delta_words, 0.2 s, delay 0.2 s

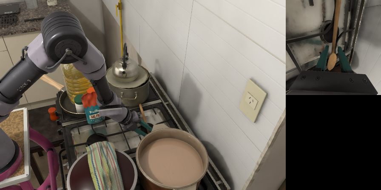R 31 875 763, 63 76 14, 75 -65 16, 30. Camera 1803, 1 65 76, 100 -1 0

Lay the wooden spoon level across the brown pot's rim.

R right 5 down 5 away 1 tipaway 0
